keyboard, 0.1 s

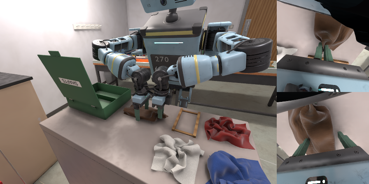R 2 401 562, 0 100 0, -48 0 -88, 96. L 93 386 517, 0 100 0, 48 0 88, 8. Base. Camera 420, -2 44 90, 100 5 0

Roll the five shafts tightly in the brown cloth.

L> a1 r4
